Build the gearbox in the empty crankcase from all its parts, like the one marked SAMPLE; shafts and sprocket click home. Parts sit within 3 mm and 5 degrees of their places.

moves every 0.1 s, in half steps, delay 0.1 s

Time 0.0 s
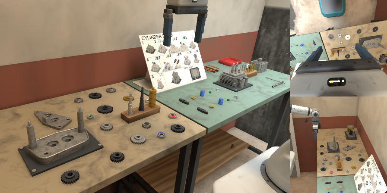C525 R532539421500600500419500441110e602463360

hold
B504500500
B513500500
B524500500
B533500500
B539500500
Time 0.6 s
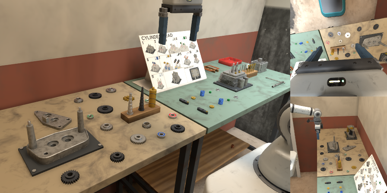C525 R528539427500600501419500441110e598463365

B541500500
B539500501
B532500501
B522500501
hold
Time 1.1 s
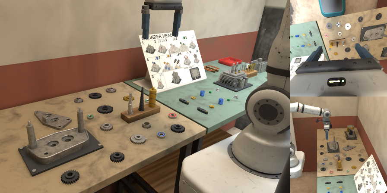C525 R517539442500600500419500441110e587463380

hold
hold
hold
hold
hold
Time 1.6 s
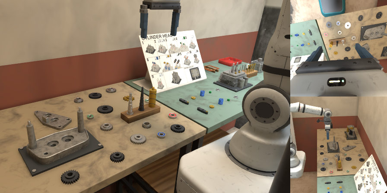C525 R516539443500600500419500441110e586463383

hold
hold
R510512510500502500460 B500500500
R522528523500506500460
R535548539500510500460
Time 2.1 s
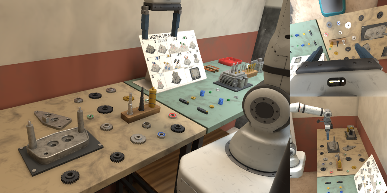C525 R518540444500600500419500442104e585463383

R543560550500514500460
R550568557500516500460
R551574559500518500466
R549580553501518499500
R543586547501520499500
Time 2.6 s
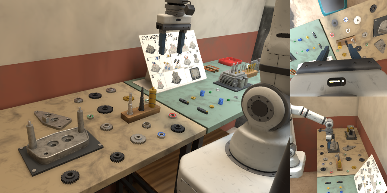C525 R529558458500600500411499454059e582464388

R535594539501520499500
R529600533500520500500
R522604526500518500500
R518604519501516499500
R512606513503514500500
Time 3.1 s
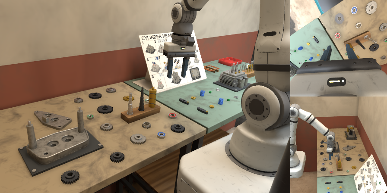C525 R537584467500600499405500470048e575466403

R510606510501514501500
R507602507500514500500
R504592504501512499500
R501570501501508499500
R500548500501506501500
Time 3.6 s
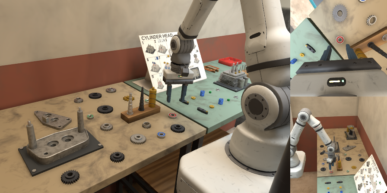C525 R539611470500600500402500481048e565474422

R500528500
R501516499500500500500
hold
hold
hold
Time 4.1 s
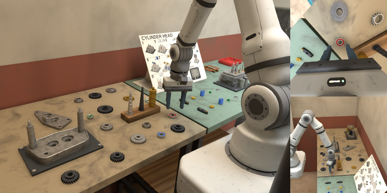C525 R539616470500600500402500483048e562478427

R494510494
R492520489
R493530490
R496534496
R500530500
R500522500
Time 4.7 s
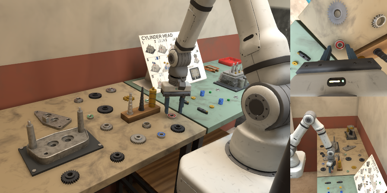C525 R538622468500600500402500483048e559480431

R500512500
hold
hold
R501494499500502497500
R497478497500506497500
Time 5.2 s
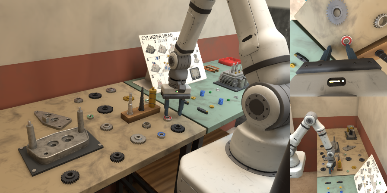C525 R538624468499600500402499483047e559481432

R489468488501512499500
R479470478501518499500
R475480477500520500500
R478488480500516500500
R486494486500512500500
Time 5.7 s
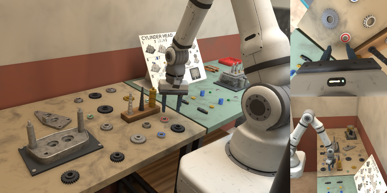C525 R534618464500600500400500494048e559478426

hold
R497500497
hold
hold
hold
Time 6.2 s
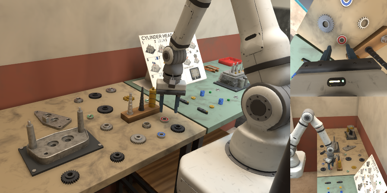C525 R532617462500600500400500500048e558477424

hold
R497498497500506500500
R493498493500512500500
R489498488500518500500
R488500487500520500500
R489500488500516500500
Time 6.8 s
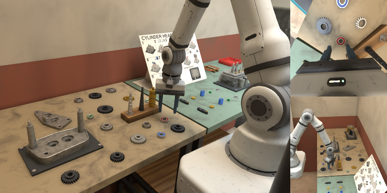C525 R531617461500600500400500508048e558477423

R492500491500512500500
hold
R499500499500504500500
hold
hold
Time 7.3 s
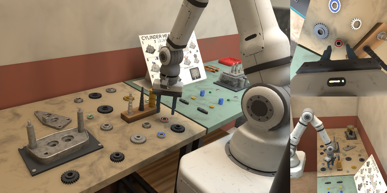C525 R529617459500600500402500517048e557477422

hold
R499516499
R500532497
R499536499
R500530500
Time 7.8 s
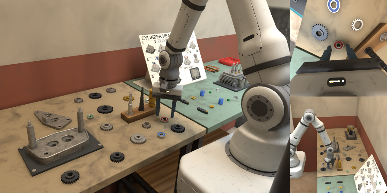C525 R529621459500600500402500518048e555479425

R500516500
hold
hold
R500500500500500500479
R500500500
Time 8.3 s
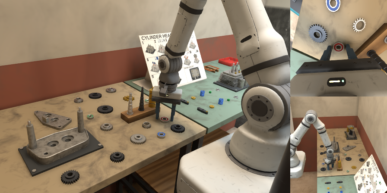C525 R529624459500600500402500518048e553481427

hold
hold
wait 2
R500496500
R499478499500502500500
R494458497500506500500
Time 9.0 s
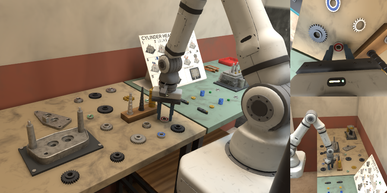C525 R529624459500600500402500518036e553481427

R483440488500510500500
R466434480500512500500
R443442466500514500500
R424454456499516501500
R410462450499516501500
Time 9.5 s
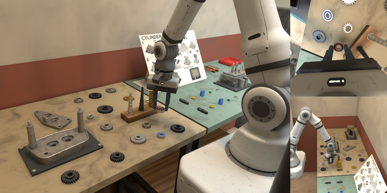C525 R522610455500600501404500527036e557474416

R408464447499516501500
R406466446500518500500
R406466446500518500500
R403468446499516501500
R403468446499516501500
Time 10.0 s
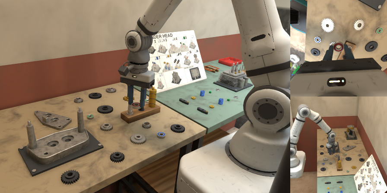C525 R498600441501600501409500541036e551473406

R405468447499516501500
R406466446499516501500
R405468445499516501500
R403472446500518500500
R405486447500520500500
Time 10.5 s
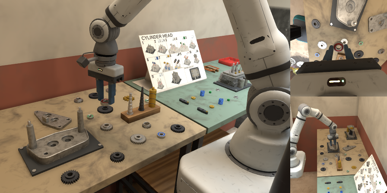C525 R473592426500600500416500554036e542476400

R409502449499520501500
R423528455499520501500
R438552465500522500500
R457574475501520501500
R472586485500518503500
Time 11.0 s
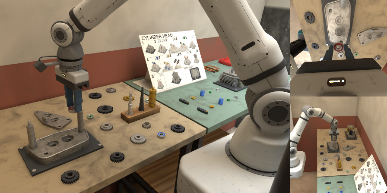C525 R451595413501600500428501569036e526485396

R487574493500514503500
R496554499500510500500
R500530500500504500500
R500518500
hold
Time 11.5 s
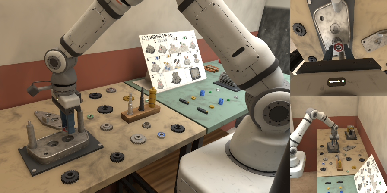C525 R447612411500600500436500577036e517493397

hold
hold
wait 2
R500504492
R500510483500498500500
R500518486
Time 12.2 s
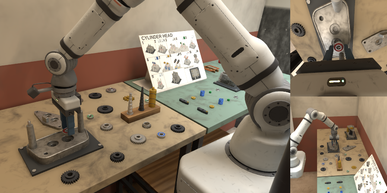C525 R447613411500600500436500577036e516493397

R500520494
R500520500
R500516500
hold
hold
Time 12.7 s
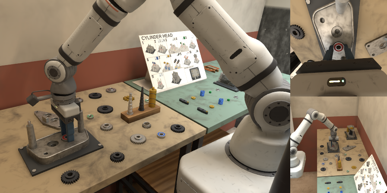C525 R447618409500600500435500576036e514496396

hold
R500502500500500500510
hold
hold
hold
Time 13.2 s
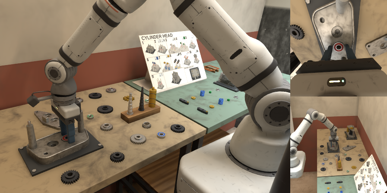C525 R447618409500600500435500576046e514496396

R500498500
R500480500
R501458501
R507428502
R515410505
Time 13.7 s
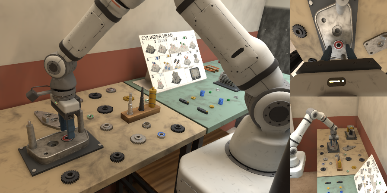C525 R447613409500600500435500576046e516494396

R531406509
R549416514
R569438520
R586462523
R597488526
